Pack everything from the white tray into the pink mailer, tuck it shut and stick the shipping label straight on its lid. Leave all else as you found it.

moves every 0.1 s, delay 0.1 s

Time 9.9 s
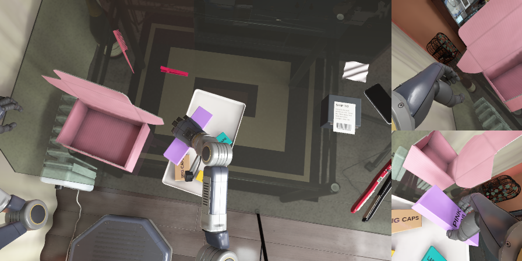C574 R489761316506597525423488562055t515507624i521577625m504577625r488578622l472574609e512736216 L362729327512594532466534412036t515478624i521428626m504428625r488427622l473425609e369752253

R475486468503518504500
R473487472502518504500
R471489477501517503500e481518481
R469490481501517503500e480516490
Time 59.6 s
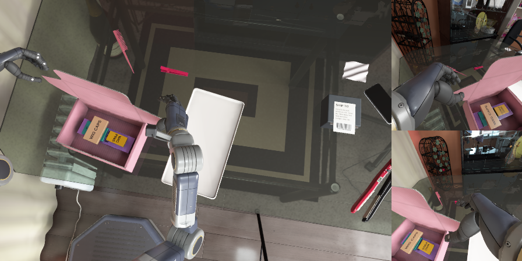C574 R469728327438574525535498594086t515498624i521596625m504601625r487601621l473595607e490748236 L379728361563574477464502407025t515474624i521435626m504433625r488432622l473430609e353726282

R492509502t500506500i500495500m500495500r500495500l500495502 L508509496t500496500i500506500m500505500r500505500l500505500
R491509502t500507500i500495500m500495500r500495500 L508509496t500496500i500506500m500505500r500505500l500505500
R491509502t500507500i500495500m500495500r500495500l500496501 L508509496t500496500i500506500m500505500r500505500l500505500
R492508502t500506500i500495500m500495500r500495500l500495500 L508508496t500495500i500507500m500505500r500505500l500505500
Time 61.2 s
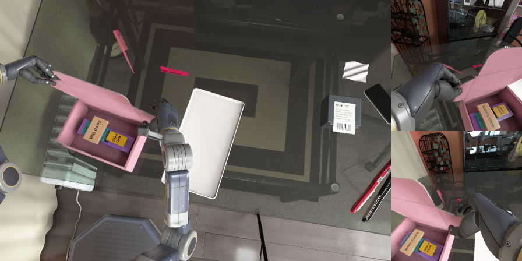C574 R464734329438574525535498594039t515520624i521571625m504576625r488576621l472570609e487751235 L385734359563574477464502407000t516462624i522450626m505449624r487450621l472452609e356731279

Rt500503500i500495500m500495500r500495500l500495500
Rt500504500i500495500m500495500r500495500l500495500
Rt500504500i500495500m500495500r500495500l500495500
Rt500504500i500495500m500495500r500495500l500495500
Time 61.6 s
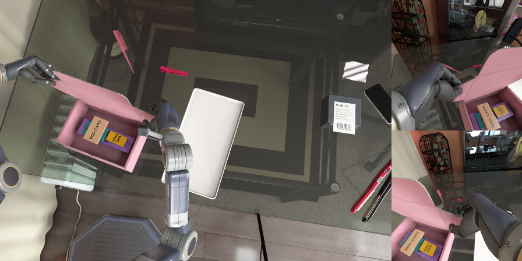C574 R464734329438574525535498594028t515524624i521565625m504570625r488569621l472564609e487751235 L385734359563574477464502407000t516462624i522450626m505449624r488450621l473451609e356731279

Rt500504500i500495500m500495500r500495500l500495500
Rt500504500i500495500m500495500r500495500l500495500
Rt500504500i500495500m500495500r500495500l500494500
Rt500504500i500495500m500495500r500495500l500494500
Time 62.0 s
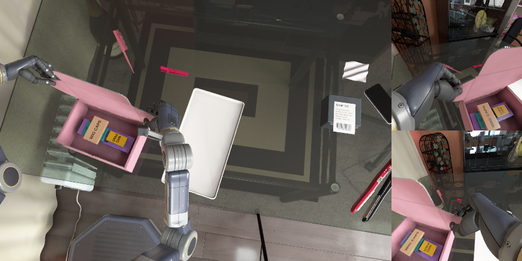C574 R464734329438574525535498594018t515528624i521559626m504564625r488563622l472558609e487751235 L385734359563574477464502407000t516462624i522450626m505449624r488450621l473451609e356731279

Rt500504500i500494500m500495500r500495500
Rt500504500i500494500m500495500r500495500
Rt500505500i500495500m500495500r500495500
Rt500505500i500497500m500495500r500495500
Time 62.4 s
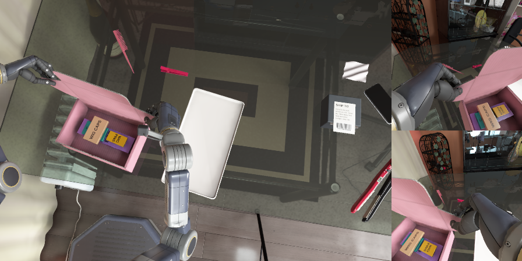C574 R464734329438574525535498593007t516533624i521553626m504557626r488557622l472553609e487751235 L385734359563574477464502407000t516462624i522450626m505449624r488450621l472451609e356731279

Rt499505500i500499499m500495500r500495500
Rt499505500m500495500r500496500 Lt504471487r500502499l499501500
Rt500501500i500496499m500499500r500495500l500497500
Rt501511496i500492497m500498498r500494500l501496500
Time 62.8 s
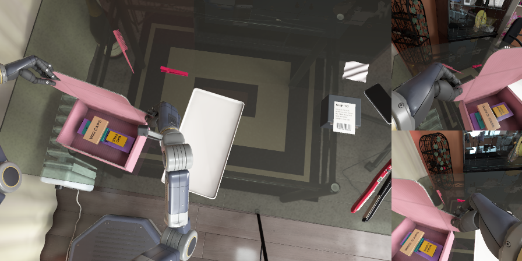C574 R464734329438574525535498593000t515536625i521551626m504552626r488551622l472553609e487751235 L385734359563574477464502407000t516462624i522450626m505449624r488450621l472451610e356731279

Rt503522491i499487495m500496497
Rt503529486i498483492m500494496r501496498
Rt503527487r501494497l500499500
Rt503528487i498482492
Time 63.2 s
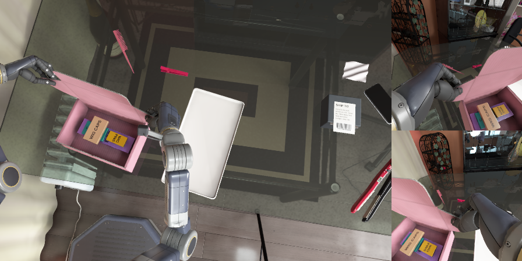C574 R464734329438574525535498594000t515538624i522550626m504551624r487550622l473550609e487751235 L385734359563574477464502407000t516462624i522450626m505449624r487450621l471451610e356731279

Rt503527488m501495498r501495497 Li497518492m500504498l501501499
Ri498482492 L500498498
hold
L500499499
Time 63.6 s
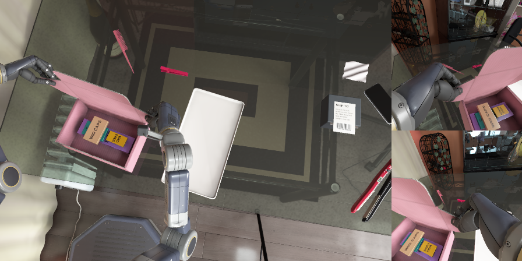C574 R464734329438574525535498594000t515538624i521550626m505550624r487549622l472549609e487751235 L385734359563574477464502407000t516462624i521450626m505449624r487450621l472451609e356731279

hold
R499499498500503500500 L500499497500497500500
R498499496500508500500 L499499495500492500500
R497499493500513500500 L498499493500488500500
R495499492500516500500t503528487i498483492m500496498r501496498l501499499 L498499492500485500500
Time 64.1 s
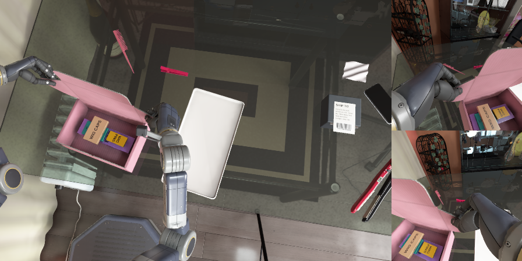C574 R464734329440574530543498590000t515538624i521550625m505550624r487550622l472549610e484753233 L385734359565574482472502404000t516462624i521450626m505449624r487450621l472451609e358735276

R495500492500517501500 L499499491499483500500
R494500493499517501500 L500500491499482500500
R494500493499518500500 L500500491500482500500
R493499493500518500500 L501499491500482500500
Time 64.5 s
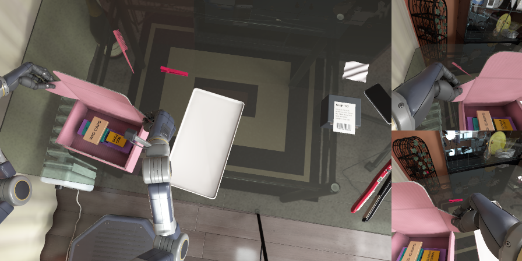C574 R462734326449574544565499576000t515538624i521550625m505551624r488550622l473550609e479756231 L384734356567574499498501400000t515462624i521450625m505449624r487449621l472451609e361744267

R492499493500518500500e493501503 L501500490499482500500
R492500494500518500500 L502500490499482500500
R492500494500518501500 L503500490500482500500
R491499494499518501500 L504500490500482500500
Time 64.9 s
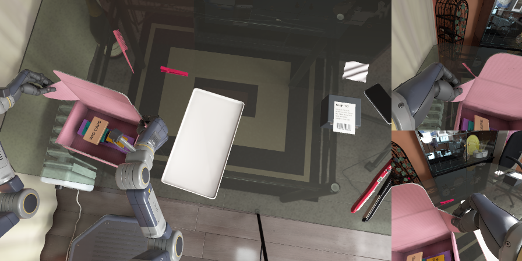C574 R460734324463574557583499556000t515538624i521550626m505551624r488550622l473550609e475756232 L385734353565574518525501403000t515462624i521450626m505449624r487449621l472451609e365749259

R490499495499518500500 L505500490499482500500
R489500496499518500500 L506500489499482500500
R486500497500518500500 L508500488499482500500
R482499498500518500500 L512500487499483500500
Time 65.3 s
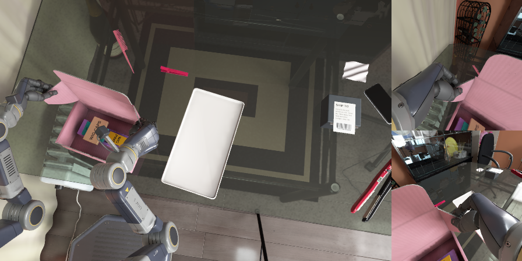C574 R457734323479574564595500531000t515538624i521550626m505551624r488550622l473549609e471754239 L386734349558574535551500414000t516462624i521450626m505449624r487450621l472451609e368753252

R478501496501516500500 L515501484501485499500
R474505493504513499500e487495513 L516505479504487498500
R475510487507508498500e487506494 L512510474507492497500
R481516479510502496500t502525488e487519468 L503516472510498497500
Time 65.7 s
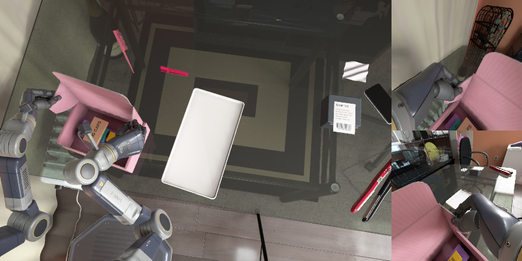C574 R449735320496571571600498507000t517539624i521554627m505550624r488546620l473548609e465754243 L390735343550570550569502428000t518461624i521446626m505450624r488452620l472452609e369758242

R485521476512498495500e492523450 L497521472512502496500t501474488m500502499r500501500
R487525476512496495500 L496525474512504496500
R488528479511495495500 L497528478511505497500
R489530482509495495500t499525489m500497499 L498531480510506497500
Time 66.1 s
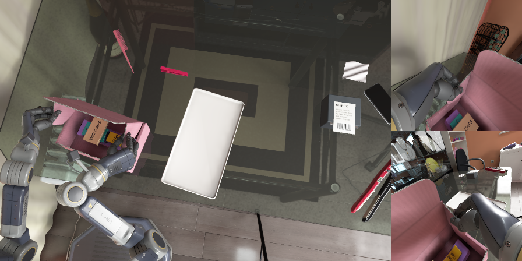C574 R444742310501556583599489506000t518539624i521555627m505550624r488546620l473548609e462763218 L386742332554556563570512430000t518460624i521446627m505450624r488453620l472452609e353764219

R490532484508495495500 L498533483510506497500
R492534487508495495500 L499535486509505498500t499474488r500501500
R492532490507495496500 L500533489507504499500
R493527493505495497500 L501529492505504499500
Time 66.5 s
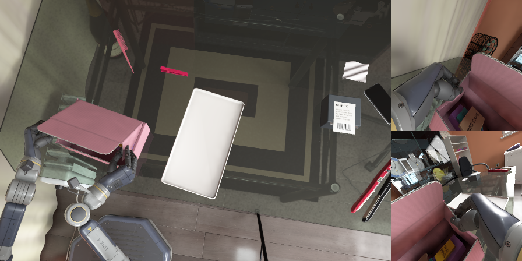C574 R442754303502543590598480507000t518540624i521555627m505550624r488546620l473548609e455763192 L384753325559543568567520429000t519461624i521446627m505450624r488453620l472452609e341762202

R495520496502496498500 L503521495503503500500
R496511499500497499500 L504512498501503500500
R496505501t498524489
Lt498474487r500501500
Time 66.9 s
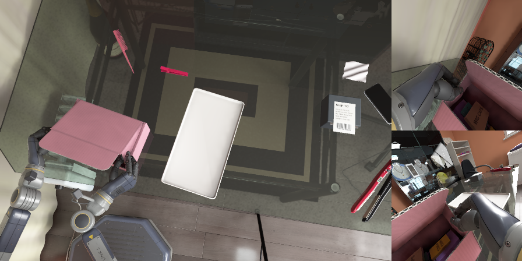C574 R441759301501538592597477509000t518540624i522556627m505550625r488546620l473548609e453761187 L383759323561538569566523429000t519461624i521446627m505450624r488454620l472452609e340761198

hold
Rt498513495i499488496m500498499 Lt498486495i499511496m500501500
Rt501500500i500499500m500499500 Lt500500501i500499500m500500501r500499500
Rt500499500i500501500m500502500r500502500l500502500 Lt500501500i500499500m500498500r500497500l500498500
Rt500497500i500503500m500503500r500503500l500503500 L504505500t500503500i500498500m500497500r500496500l500497500
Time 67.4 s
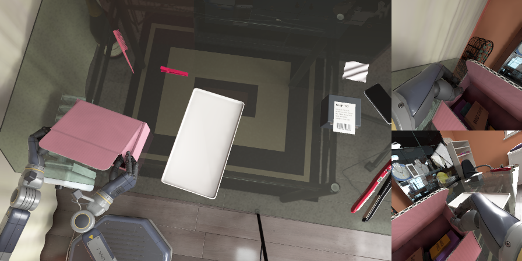C574 R441759301500539592597477509000t519538624i522557627m504550625r488546620l473548609e453761187 L383759323562538569566523428001t519462625i521443627m505450625r488454620l473452609e340761198

Rt499497500i500503500m500505500r500504500l499505500 Lt500504499i500498500m500496499r500495500l499496500
Rt498492499i500510499m500509500r499509500l499512501 Lt499508500i500489500m500492500r499486501l499488501
Rt497484500i500518497m500513500r499524502l499517501 L502503501499500501500t498515500i499490497m500484501r499478502l499480501
Rt497487500i499517494m500514500r499524502l500517501 Lt497512500i499485496m500485501r499474501l500482501
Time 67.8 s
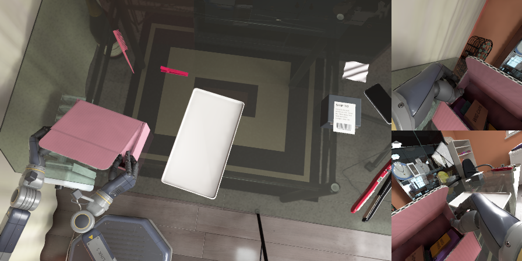C574 R440760301499539592597478510013t518533624i522564628m504558625r488552619l473558609e453761187 L384760323562539568565523427014t518468624i521435628m505443624r488445620l472443609e340761198

Rt498493500i499511496m500511500r500516501l500511500 L500501500i500493498m500489501r500487501l500491500
Ri500501500m500506501r500505500l500507500 Lt498502500i500498500r500496500l501494499
Ri500496502r500500501
Ri500495502r500499500 Lr500502500
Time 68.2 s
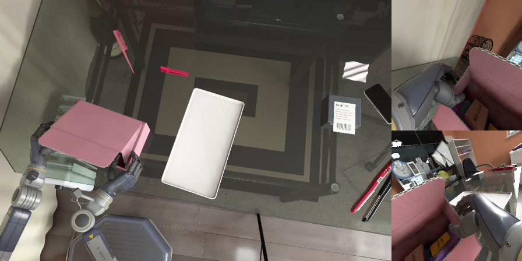C574 R440760302499540592597478511036t515523624i521576624m504571625r488573621l473573610e454761187 L384760323562540568565523427035t516478624i521427625m504429625r487427621l472428609e340761199

Rr500499500 Ll500499500
Li500501500
R500498495 L498497496
R499493488 L493493490
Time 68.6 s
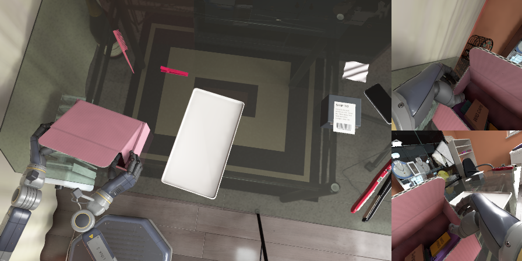C574 R440760302499540592597478511034t515523624i521572625m504571626r488572621l473574610e453761186 L384760323562540568565523427034t515478624i521428625m504429625r487428621l472426609e340761198

R501489482499500500500 L489489486
R506487480498500500500 L485487487500499501500
R515486483495500502500 L480485493501496503500
R528485488490500504500 L475483501501494505500
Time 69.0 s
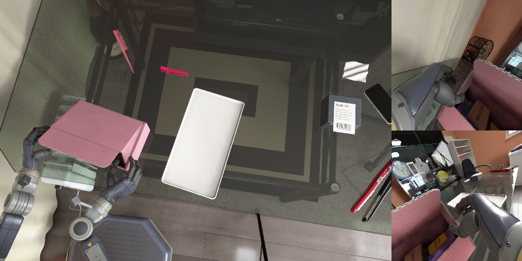C574 R442756294499543590597478512034t515523624i521572625m504571626r488572621l473574610e452758177 L378755318560541569566524428034t515478624i521429625m504429625r487428621l472426609e337759193

R533488503488499504500 L478479505500495509500
R529493525490497504500 L490472505500499514500
R525497541492495503500 L500468505499502516500
R523500548493495502500 L505467504499503517500
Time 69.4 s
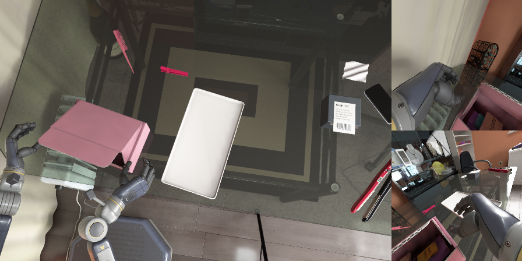C574 R455752299493556583598487517034t515523624i521572625m504571626r488572621l473574610e451761187 L371745320550549571564535432034t515478624i521429625m504429625r487428621l472426609e339761199

R522501549494494502500 L508467502499505517500
R521502548494494502500 L509467500499506517500
R518503545494492502500 L511467496500507517500
R515506541495489502500 L515468492500508517500
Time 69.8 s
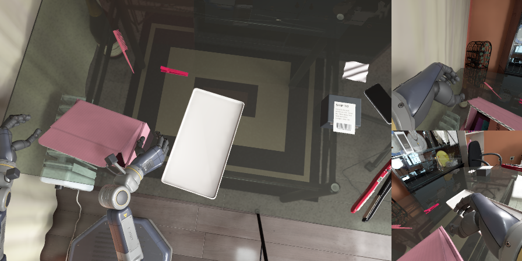C574 R464753321483563576596492527034t515523624i521572625m504571626r488572621l473574610e461764210 L374731321541562567548548427034t515478624i521429625m504429625r487428621l472426609e348764211

R512508536496486502500 L520469487500510516500
R508509531497484501500 L523470483501511514500
R506510527498483501500e518494516 L525473480501512513500
R504512524499482501500e520494514 L525475479500513512500
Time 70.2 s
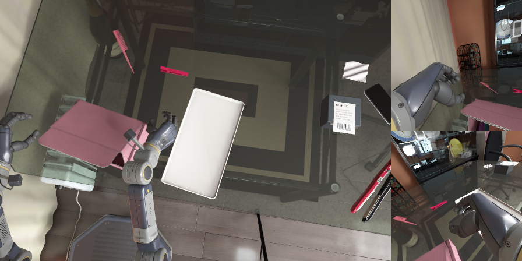C574 R468757336466567566587496548034t515523624i521572625m504571626r488572621l473574610e468761221 L383718315536570562524557422034t515478624i521429625m504429625r487429621l472426609e359763223

R502513521499481501500 L526476479500512512500
R499513520498481501500 L527479481500511512500
R496513518499482501500 L529483484500510511500
R493514514500482502500 L530487486500509510500e527487516
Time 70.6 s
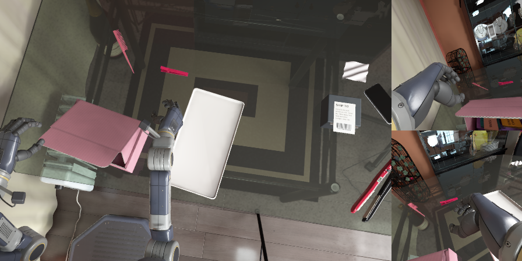C574 R468762346448567553570499571034t515523624i521572625m504571626r488572621l473574610e477758227 L394709306533576556499560420034t515478624i521429625m504429625r487429621l472426609e372759235

R489515511500482502500 L532492489500508509500e523489509
R485516509500482501500 L533496492501506509500
R483516507500482501500 L534499494501505509500
R481516506500481501500 L534501495501505509500
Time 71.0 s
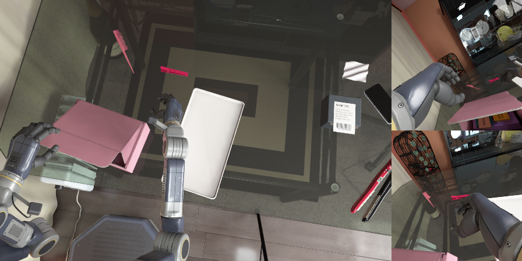C574 R463769350434566536548500588034t515523624i521572625m504571626r488572621l473574610e483753233 L409706302527580554482559421034t515478624i521429625m504429625r487429621l472426609e380755238

R481514504501484501500 L533502496501504508500
R480512502501488501500 L529503496501503506500
R481509499501492500500 L524504496501502503500
R482506497500496500500 L518503496
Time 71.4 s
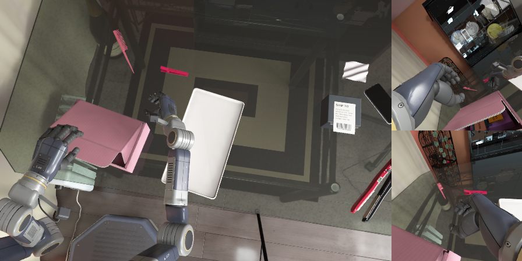C574 R455775352426564521528500596034t515523624i521572625m504571626r488572621l473574610e484751238 L423707301520582553471557423034t515478624i521429625m504429625r487429621l472426609e384753238

R486504496500499500500 L511502497
hold
R498500499
L499500499
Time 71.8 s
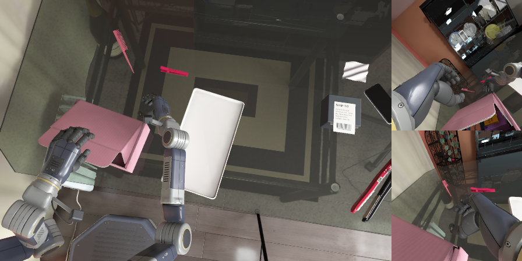C574 R450776351426564520526500597034t515523624i521572625m504571626r488572621l473574610e482752237 L427708300521582554471558424034t515478624i521429625m504429625r487429621l472426609e384753237

hold
L497503496501500500500
R499499497 L495509490504500499500
R498499495 L493516483508500497500
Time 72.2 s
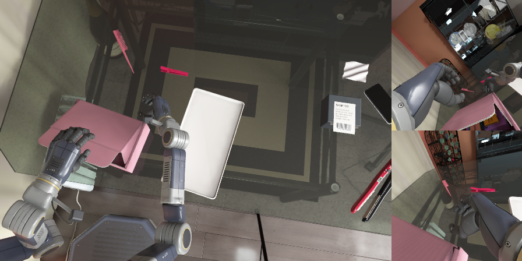C574 R450776351426564520526500597034t515523624i521572625m504571626r488572621l473574610e482752237 L427710299521581555471559424034t515478624i521429625m504429625r487429621l472426609e380756234

R497499493 L491523477512499495500
R496498493 L489527474514499495500
R497498493500499500500 L489527473514500495500
R498499494 L492523477512500495500
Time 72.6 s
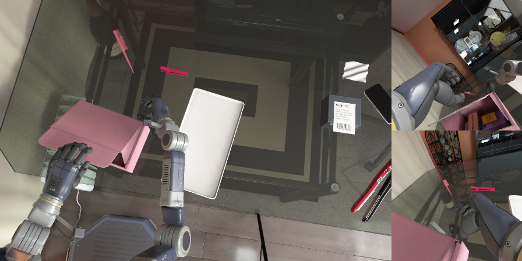C574 R449776348426564520526500597034t515523624i521572625m504571626r488572621l473574610e482753235 L423719290525568569476573436034t515478624i521429625m504429625r487429621l472426609e352764218

L495518483509500497500
R499500498 L497511490505500499500
R499500498t500499501
hold
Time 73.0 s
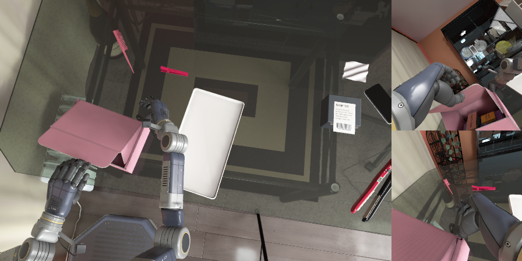C574 R449776347426564519525500597033t515523624i521572625m504571626r488572621l473574610e482753234 L421726284528559576479581445034t515478624i521429625m504429625r487429621l472426609e339763213

hold
hold
hold
hold
L498500499
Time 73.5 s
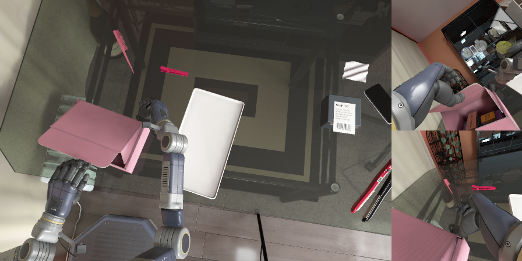C574 R449776347426564519525500597034t515522625i521572625m504571626r488572621l473574610e481753234 L421726284528559576479581445034t515478624i521429625m504429625r487429621l472426609e339763213

hold
hold
hold
Rt500500499 L502504505t500495500i500504500m500505500r500505500l500506500
L504509511
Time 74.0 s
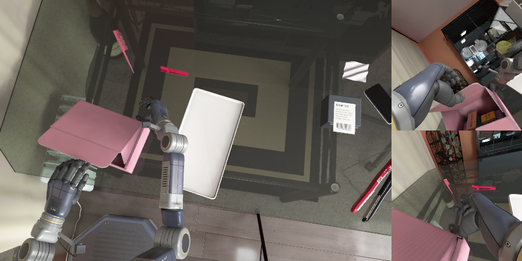C574 R449776347426564519525500597034t515522625i521572625m504571626r488572621l473574610e481753234 L421726284528559576479581445033t515478624i521429625m504429625r487429621l472426609e339763213

L504510513t500495500i500504500m500505500r500505500l500505500
L504509511t500495500i500504500m500505500r500505500l500505500
L504508510t500496500i500504500m500505500r500505500l500505500
L503508510t500496500i500504500m499505500r500505500l500505500
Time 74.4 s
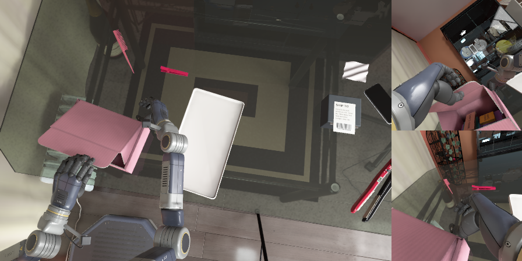C574 R449776347426564519525500597034t515523624i521572625m504571626r488572621l473574610e481753234 L423730290528559576479581445021t515471625i521434625m505436625r487436621l472434609e341763212

L503508509t500495500i500504500m499505500r500505500l500505500
L503507508i500504500m500505500r500505500l500505500
Rt500499501 L501503505t500495500i500504500m500505500r500505500l500505500
Lt500495500i500504500m500505500r500505500l500505500
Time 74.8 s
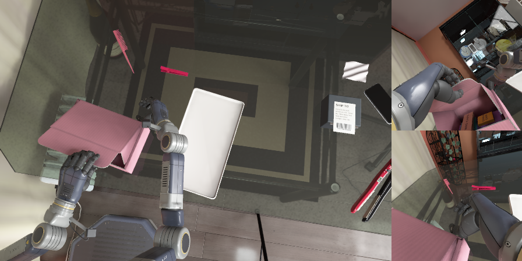C574 R449776347426564519525500597034t515523624i521572625m504571626r488572621l473574610e481753234 L425734294528559576479581445010t515466625i521439625m504442625r487442622l472440609e342763213

L499500499t500495500i500504500m500505500r500505500l500505500
Lt499495500i500504500m500505500r500505500l500505500
Rt500501500 Li500504500m500500499
Lt500500499i500505500r501500500
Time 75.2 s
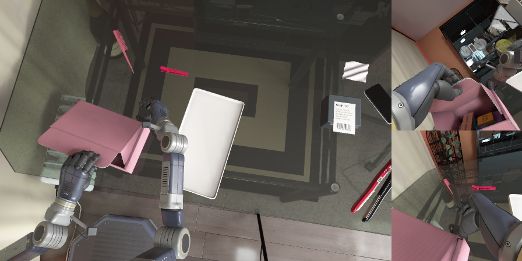C574 R449776347426564519525500597035t515522625i521572625m504571626r488572621l473574610e481753234 L425734294528559576479581445002t515462625i521444625m504447626r487447622l472446609e342763212

Li500505500
L499500499500500499500t501485495i500505498m501505499r501503499l500503500
Lt503472489i499510495m501509497r500504498
Lt504463481i499516491m501511495r500505498l501502499
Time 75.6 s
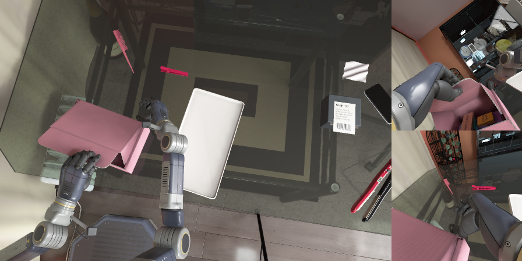C574 R449776347426564519525500597034t515522625i521572625m504571626r488572621l473574610e481753234 L425734294528559576479581445000t515461624i521447626m504447625r488447622l472448609e341763212

L499499499501500500500t504464482r501506497l501503499
L499501498505500498500t504465482
L498504496509499496500m500511495
L497508495512499495500r501505498l502503499
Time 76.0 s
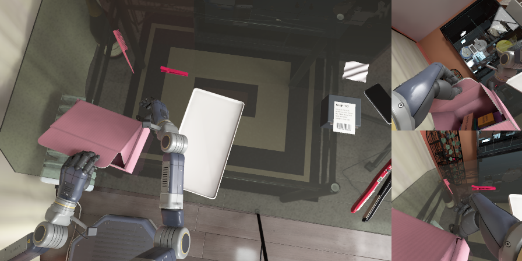C574 R449776347426564519525500597034t515522625i521572625m504571626r488572621l473574610e481753234 L425734294529555579480584449000t515459624i520447625m505447625r488447622l472448610e338763211

L497510495514500494500l502504499
L497512495514500494500
L497514496514499493500
L498517498515499493500
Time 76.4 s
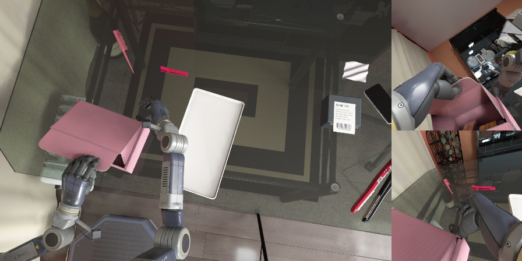C574 R449776347426564519525500597034t515522625i521572625m504571626r488572621l473574610e481753234 L424738292532535588486594467000t515459624i520447625m503447626r488447622l472447610e332761208

L499520500515500493500
Rt500499499 L500524503513500494500
L501526507512500494500
Rt501496500 L503524509509500495500
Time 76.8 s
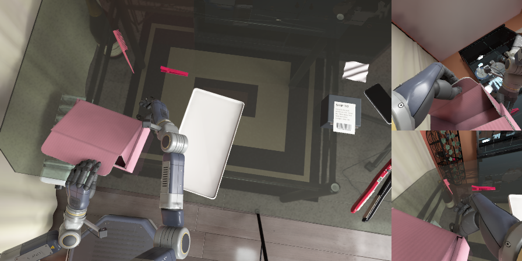C574 R449776347426564519525500597030t514526624i521572625m504571626r488572621l473574610e482753235 L423745291534512593494599489000t515459624i520447625m503447626r488447622l472448610e333762209

Rt501493500 L504519509505501497500m502511494l501502499
Rt501492500 L503512507
Rt501492500 L503508506499500499500
Rt501491501
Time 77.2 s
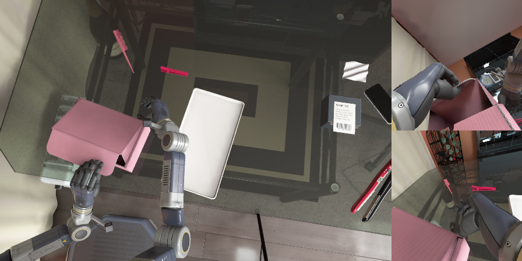C574 R449776348425564518524500597030t514526624i521572625m504571626r488572621l473574610e482753235 L424750292535502594499600499000t515458624i520446625m505445626r488447622l472450609e336762211

Rt502491501
Rt502490501 Lt503474488i500513495m500509496r500504498
Lt501491497i500504499m500503499r500501499
Lt500501500i500499500m500499500r500499500l500499500
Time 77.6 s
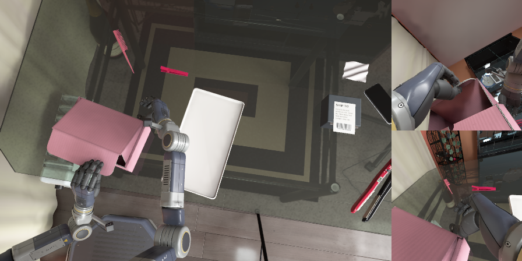C574 R450776348425564518524500597033t514523625i521572625m504571626r488572621l473574610e482753235 L424750292535501594499600499000t515459624i520445625m505445626r487446622l472450609e337762211

Rt503492500 L503504506497500501500t500502500i500498500m500498500r500498500l500498500
Lt500503500i500498500m500497500r500497500l500497500
L500501503t500504500i500497500m500497500r500496500l500495500
Rt501498499 Lt500513500i500488499m500490499r500488500l500482500
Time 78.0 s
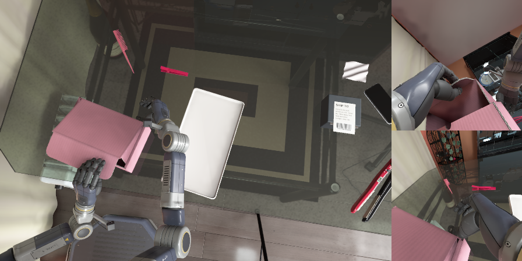C574 R449776347425564518524501597039t516517625i521572625m504571626r488572621l473574610e482753235 L425751293535503593498600497006t515462624i520441626m505441626r487442622l472446609e337762211

Rt501500499 Lt500520500i501482499m499478499r499476500l501475499
Rt501501500 Lt500523500i501474498m499474498r500477499l503468497
Rt500502500 Li501481500m499482499r501486499l501484499
Rt500503500 Li501492501m499495500r501495499l500495500
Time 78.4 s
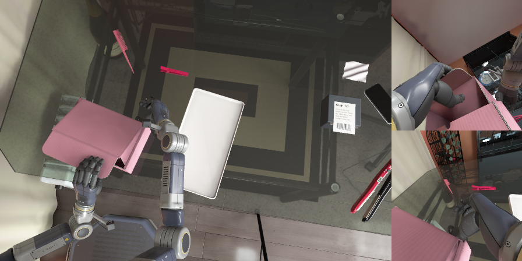C574 R449776347426564519525500597039t517518624i521572625m504571626r488572621l473574610e482753234 L425752294535504594498600497055t514485625i520416624m504415624r487418621l474414608e337762211

Rt499504500 Li500502501m500502501r500499500l499501501
hold
Rt499503500 Lm500502500
Rt499501500 L499498499499500500500i500501500
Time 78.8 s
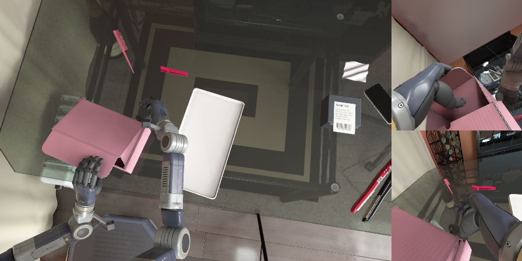C574 R449776347426564519525500597035t516522624i521572625m504571626r488572621l473574610e481753234 L425751294535504594498600497056t514488624i521417625m504417625r487417621l473415609e337762211

L498491497495500501500
L497484494491499503500
L496480492487499505500
L497480491484500506500
